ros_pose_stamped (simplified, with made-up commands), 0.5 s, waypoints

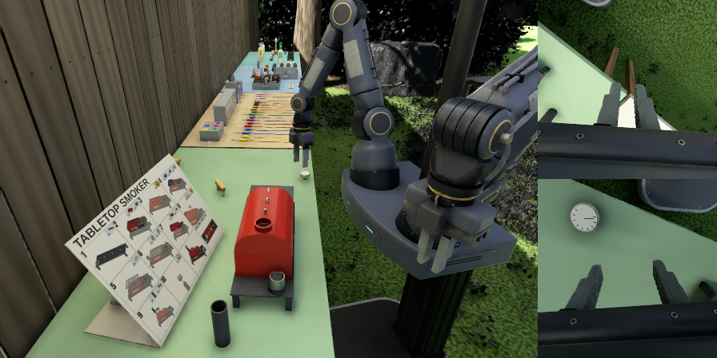R 236 -374 112, 3 11 -99, -17 98 10, 58. L 272 388 298, 0 0 -100, -34 94 0, 16. Base. Camera 618 729 675, -20 -85 -48, -97 23 -1
right_pose: {position: {x: 0.2360, y: -0.3737, z: 0.1122}, orientation: {x: -0.083, y: 0.995, z: 0.051, w: 0.021}}
right_gripper: {position: 0.0583}
left_pose: {position: {x: 0.2717, y: 0.3876, z: 0.2981}, orientation: {x: 0.173, y: -0.985, z: 0.000, w: 0.000}}
left_gripper: {position: 0.0155}
base: {forward: 0.0000, left: 0.0000, turn_left: 0.000}

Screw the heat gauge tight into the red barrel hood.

right_pose: {position: {x: 0.1946, y: -0.4290, z: 0.0554}, orientation: {x: -0.327, y: 0.945, z: 0.001, w: 0.001}}
right_gripper: {position: 0.0595}
left_pose: {position: {x: 0.2718, y: 0.3869, z: 0.2983}, orientation: {x: 0.173, y: -0.985, z: -0.001, w: 0.000}}
base: {forward: 0.0000, left: -0.0001, turn_left: -0.001}
